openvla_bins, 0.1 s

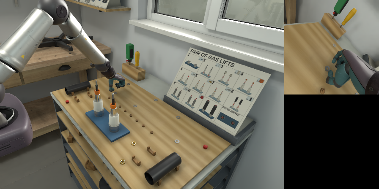R -159 -27 1171, -5 85 52, 57 -40 72, 15, tips 17 26 106, 17 68 108, 6 44 74, -10 40 66, -22 39 60. Base. Camera 629, 5 -85 -52

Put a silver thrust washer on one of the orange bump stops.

127 134 132 128 128 128 40 128 128 128 128 128 128 128 128 128 128 128 128 128 128 128 128 128 128
